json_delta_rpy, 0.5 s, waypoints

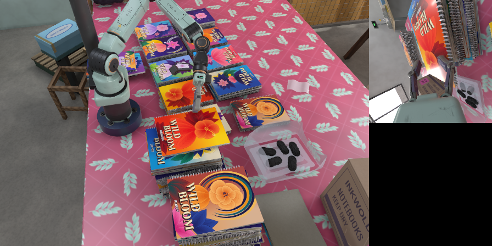R 264 -200 224, -26 -81 -53, 1 55 -84, 44. Camera 127 -778 847, 11 64 -76, 98 -19 -2

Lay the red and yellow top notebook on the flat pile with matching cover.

{"arm": {"position": {"x": -1.0, "y": 35.4, "z": -21.3}, "rotation": {"roll": 0.0, "pitch": -0.1, "yaw": 0.0}, "grip": 0.49}}
